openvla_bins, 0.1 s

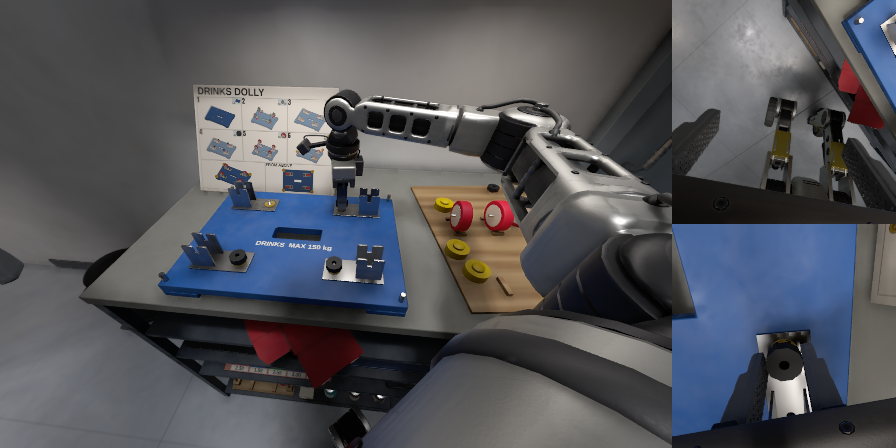R 14 -58 560, 0 74 67, -4 -67 74, 31. L -327 57 159, 0 74 67, 83 -37 42, 110. Base. Head -34 42. Camera 1257, 0 -74 -67

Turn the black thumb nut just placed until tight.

128 128 128 129 158 154 2 128 128 128 128 128 128 255 128 128 128 128 128
